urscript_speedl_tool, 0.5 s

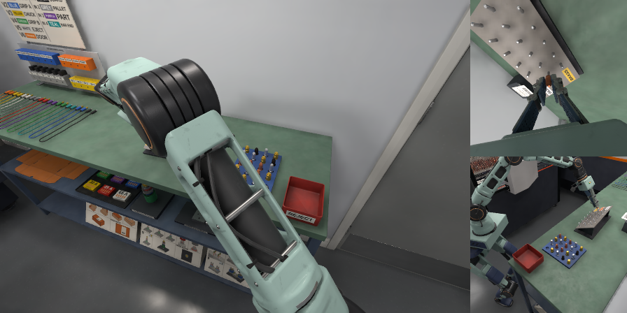R -280 446 656, 3 82 57, -60 47 -65, 14. Base. Camera 561, 0 66 75, 100 0 0

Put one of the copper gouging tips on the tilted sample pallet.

speedl(in_tool([0.007, 0.001, 0.048, 0.00, 0.00, 0.00]), a=5)
rq_move(255)
set_base([0.000, 0.000, 0.000])
